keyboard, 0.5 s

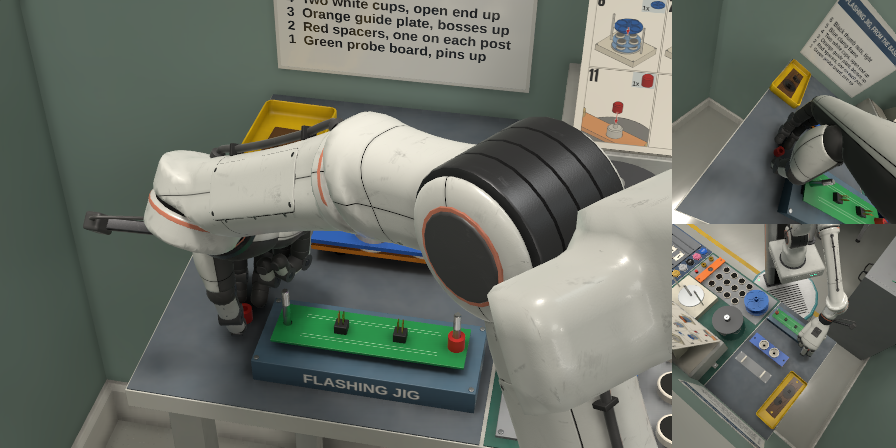R -130 872 921, 0 100 0, 22 0 97, 27, tips 21 42 177, 34 90 178, 9 91 178, -14 57 94, -31 55 85. Base. Camera 892, -2 63 77, 100 3 0

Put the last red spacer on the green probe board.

> f1 x20 thumb 0 6 0 index 0 -9 0 middle 0 -9 0
